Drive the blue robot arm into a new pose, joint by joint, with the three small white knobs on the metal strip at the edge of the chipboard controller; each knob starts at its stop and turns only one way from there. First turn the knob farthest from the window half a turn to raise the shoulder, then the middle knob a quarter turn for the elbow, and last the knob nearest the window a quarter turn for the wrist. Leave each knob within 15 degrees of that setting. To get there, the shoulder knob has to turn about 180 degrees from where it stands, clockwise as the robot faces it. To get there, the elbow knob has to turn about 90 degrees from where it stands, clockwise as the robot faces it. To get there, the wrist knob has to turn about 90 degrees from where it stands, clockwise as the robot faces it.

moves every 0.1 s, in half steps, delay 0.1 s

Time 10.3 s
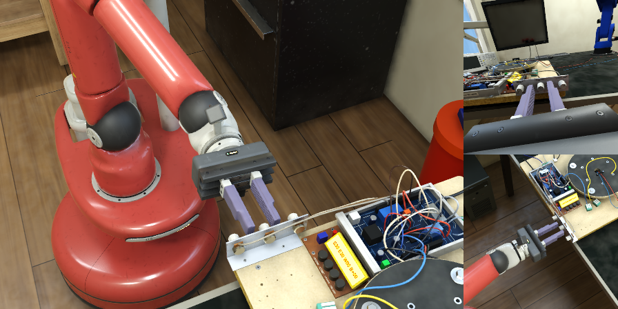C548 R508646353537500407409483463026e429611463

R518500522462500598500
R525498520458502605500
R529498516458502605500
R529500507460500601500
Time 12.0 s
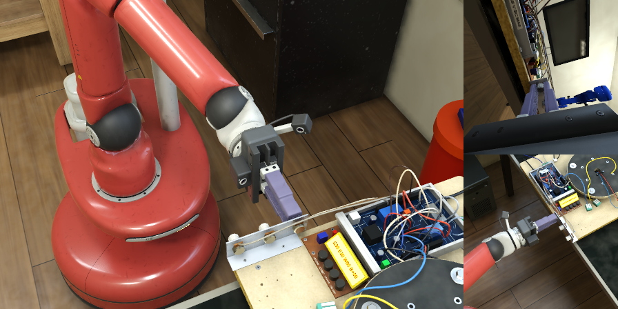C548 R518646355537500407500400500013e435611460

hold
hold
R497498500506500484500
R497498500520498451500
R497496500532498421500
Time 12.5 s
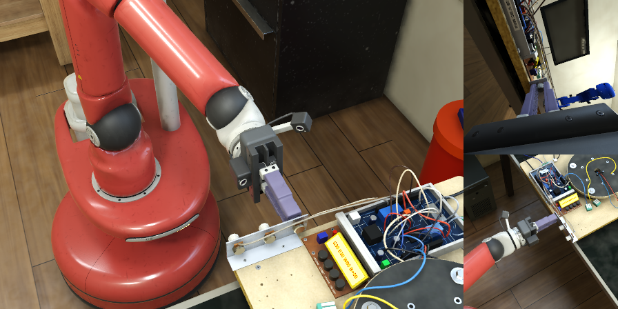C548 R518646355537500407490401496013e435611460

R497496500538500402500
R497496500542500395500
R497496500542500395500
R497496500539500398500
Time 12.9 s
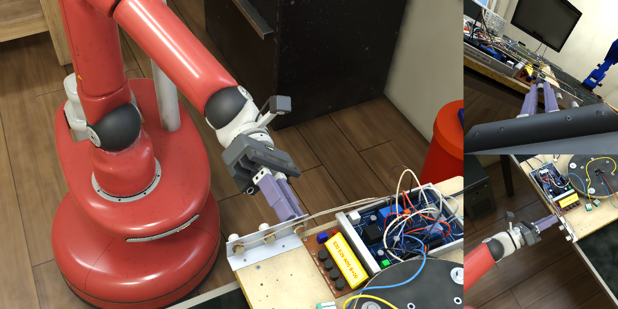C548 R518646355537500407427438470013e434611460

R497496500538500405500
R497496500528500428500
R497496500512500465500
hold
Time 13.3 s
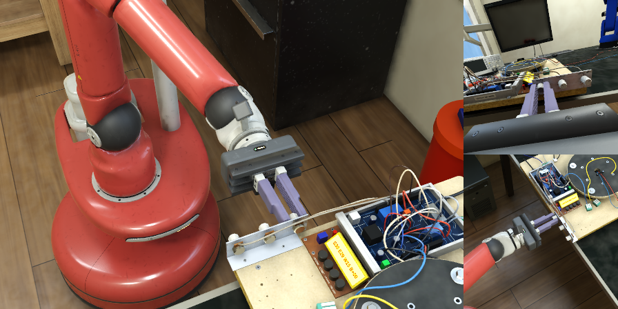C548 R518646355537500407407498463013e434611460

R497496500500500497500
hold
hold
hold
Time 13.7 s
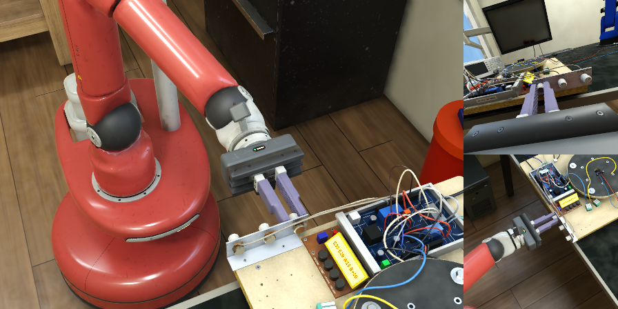C548 R518646355537500407407500463013e434610460

R497496500499500501515
R497496500499500501513
R499500501500500500500
hold
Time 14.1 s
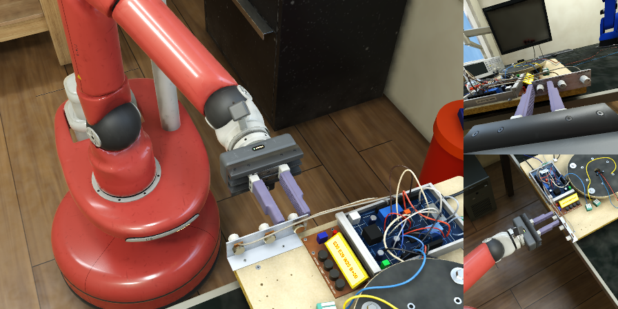C548 R518646355537500407407500463026e434610460

R499500501
R494498513
R487498529500500500524
R478498551e463500526
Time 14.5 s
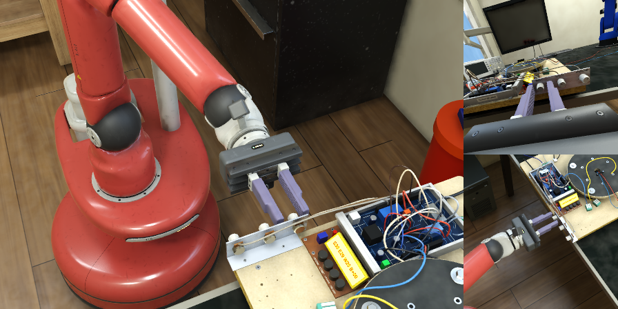C548 R517646357537500407407500463026e434610461

R471498568
R469498569
R473498559
R479500543
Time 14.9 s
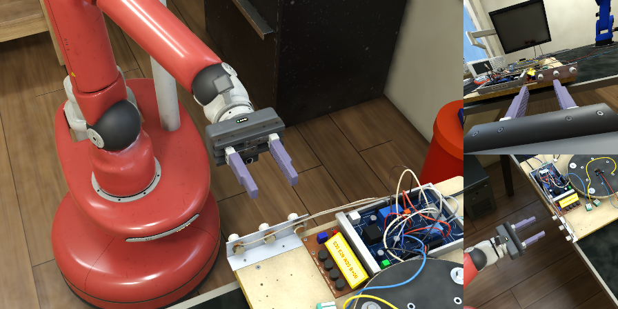C548 R512646371537500407407500463050e424611468

R489500527
R495500512
hold
hold
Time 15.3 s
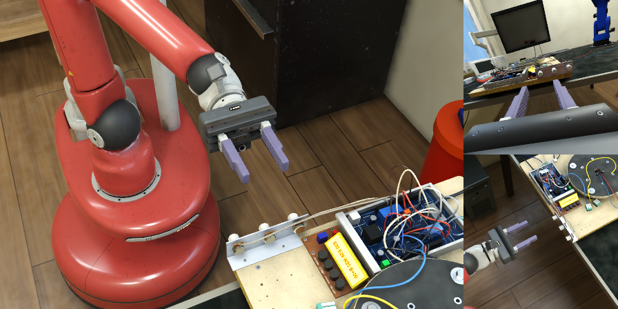C548 R510646376537500407407500463050e419612472

hold
hold
hold
hold
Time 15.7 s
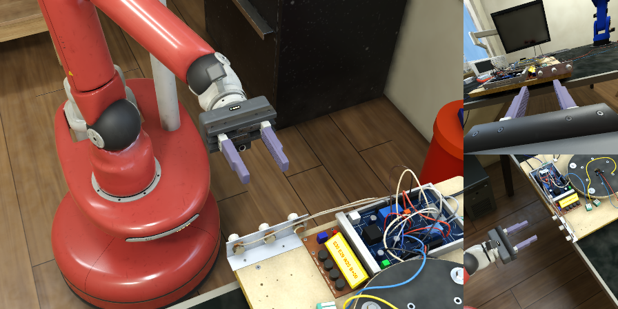C548 R510646376537500407407500463050e419612472

hold
hold
hold
hold
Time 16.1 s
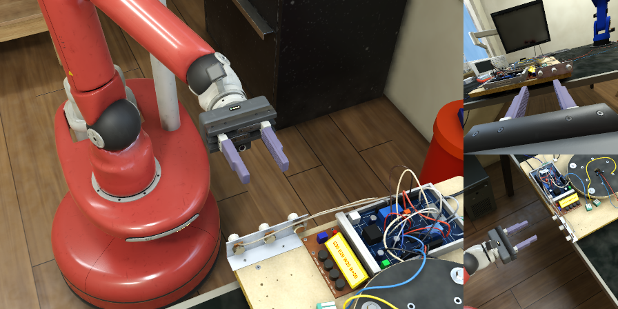C548 R510646376537500407407500463050e419612472

done
